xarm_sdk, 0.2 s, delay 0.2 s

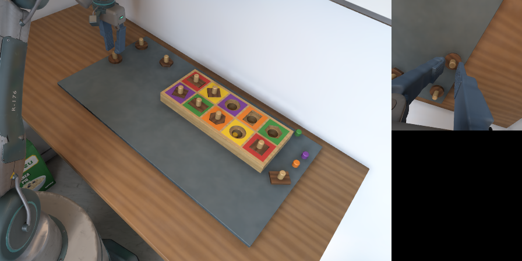R 627 233 64, -1 0 -100, 4 100 0, 26. Base. Camera 17 -361 659, 58 24 -78, 48 -88 9
arm.set_servo_cartesian([626.5, 233.2, 63.6, 179.8, -0.4, 177.6])
arm.set_gripper_position(245)
base.move(0.0, 0.0, 0.0)

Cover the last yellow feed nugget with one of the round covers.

arm.set_servo_cartesian([626.8, 231.3, 37.6, 179.8, -0.4, 177.6])
base.move(0.1, -0.1, 0.0)
